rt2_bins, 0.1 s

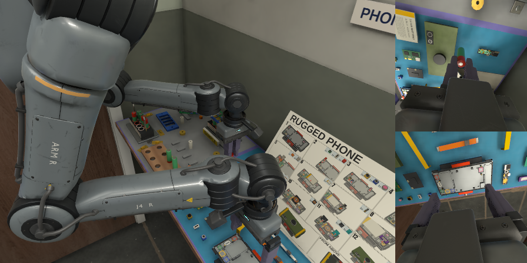R 241 -333 927, 0 0 -100, 0 -100 0, 94. L 400 -47 904, 0 0 -100, 100 0 0, 17. Base. Camera -29 -567 1497, 40 69 -60, 86 -51 -2

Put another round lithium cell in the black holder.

0 128 128 128 128 128 128 0 128 128 128 128 128 128 219 122 144 128
